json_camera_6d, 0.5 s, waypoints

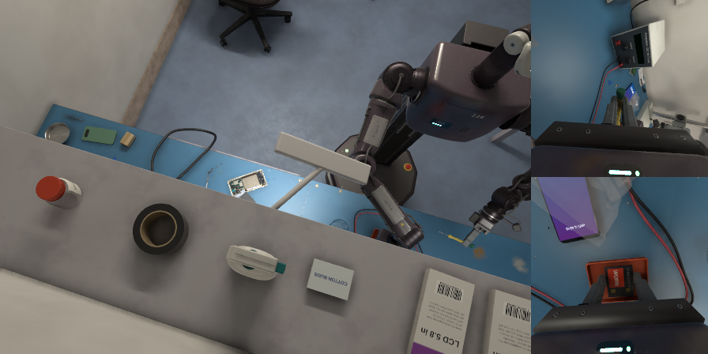R 486 278 1415, -3 33 94, -89 -44 12, 50. L 744 244 1275, -46 81 36, -50 9 -86, 8. Base. Camera 1459, 0 -28 -96
{"right": {"position": [0.486, 0.278, 1.415], "rotation": [-0.453, 0.835, -0.312, -0.891, -0.437, 0.123], "gripper": 0.050}, "left": {"position": [0.744, 0.244, 1.275], "rotation": [0.731, 0.576, -0.366, -0.502, 0.091, -0.860], "gripper": 0.008}, "base": [0.000, 0.000, 0.000]}

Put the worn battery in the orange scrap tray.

{"right": {"position": [0.485, 0.279, 1.418], "rotation": [-0.453, 0.835, -0.313, -0.891, -0.437, 0.124], "gripper": 0.048}, "left": {"position": [0.744, 0.244, 1.275], "rotation": [0.731, 0.576, -0.366, -0.502, 0.091, -0.860], "gripper": 0.000}, "base": [0.000, 0.000, 0.000]}
